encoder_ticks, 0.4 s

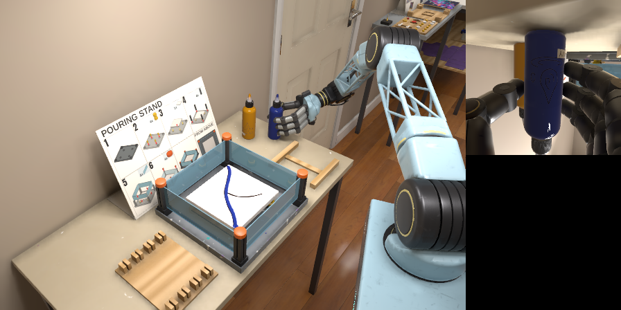R joints 74 71 5 67 59 89 131, 531 -608 74, 73 63 -29, -65 76 1, 47, tips 0 -36 176, 30 34 178, 0 34 178, -30 32 178. Torso joints 551. Base. Camera 251 622 897, 27 -73 -62, -94 -35 0
2886,2851,2104,2815,2719,3060,3534,47,0,-36,176,30,34,178,0,34,178,-30,32,178,551,0,0,2048

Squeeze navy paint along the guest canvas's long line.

2885,2850,2103,2817,2719,3059,3534,32,0,-35,176,30,33,178,0,33,178,-30,31,178,551,0,0,2048
